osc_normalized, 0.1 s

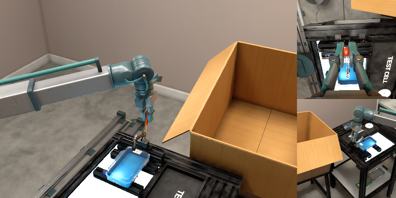R 737 596 174, 0 20 -98, 100 0 0, 9. Camera 1198 -271 911, -39 73 -56, 88 47 1

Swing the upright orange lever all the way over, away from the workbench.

[0.002, 0.032, -0.027, -0.117, 0.001, 0.006, 1.00]
